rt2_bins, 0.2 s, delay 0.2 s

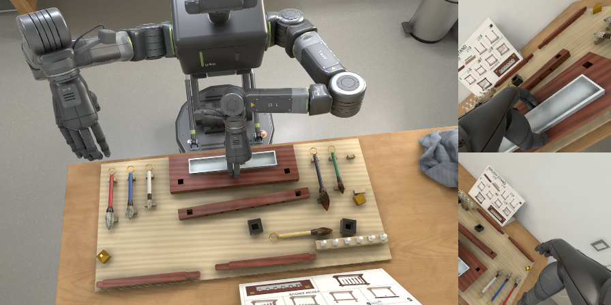R 500 -297 415, 0 0 -100, 98 18 0, 96, tips 15 -12 123, 21 106 124, 4 106 125, -13 107 122, -28 104 102. L 458 -4 54, -1 0 -100, -100 1 1, 57, tips 15 -10 124, 23 -82 125, 6 -82 125, -10 -42 57, -22 -40 54. Base. Camera 888 -45 1090, -41 3 -91, 11 99 -2

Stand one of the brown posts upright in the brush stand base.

0 128 128 128 128 128 128 0 128 128 128 128 128 128 128 128 128 128 128 128 128 128 128 140 130 142 132 130 132 89 128 128 128 128 128 128 128 128 128 128 128 128 128 128 129 128 128 128
